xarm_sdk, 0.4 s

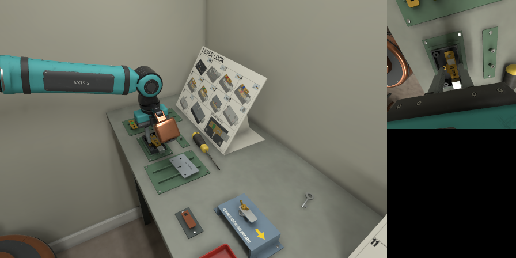R 698 -336 38, 0 0 -100, 88 -47 0, 33. Camera 189 -865 574, 68 47 -57, 56 -83 -2
arm.set_servo_cartesian([698.4, -335.5, 38.5, -179.8, -0.1, 62.2])
arm.set_gripper_position(254)

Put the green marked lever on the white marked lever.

arm.set_servo_cartesian([701.6, -322.3, 52.3, -179.9, -0.1, 62.2])
